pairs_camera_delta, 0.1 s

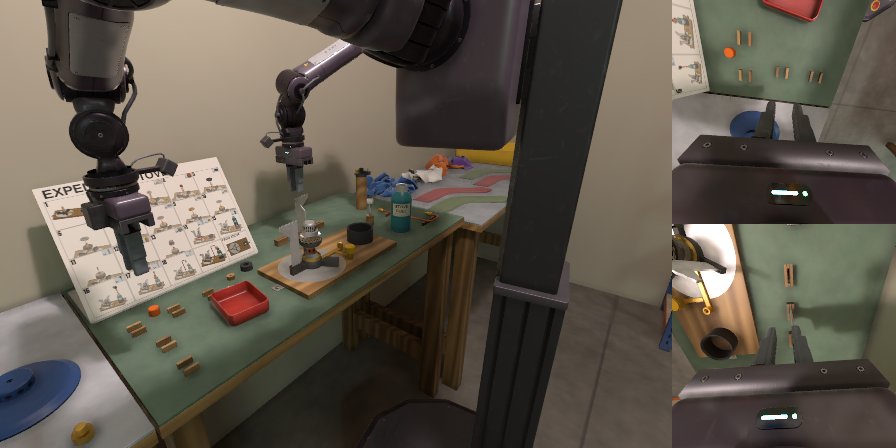R -119 -109 1025, 3 93 36, -75 -22 63, 20. L -326 66 560, 4 93 36, 77 20 -60, 22. Base. Camera 434, -4 -93 -36

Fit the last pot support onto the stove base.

R: position x=-1 y=+2 z=+24 rotation rx=+0.2 ry=+0.0 rz=+0.0 | L: position x=+0 y=+0 z=+0 | base forward=+0 left=+0 turn_left=+0.0
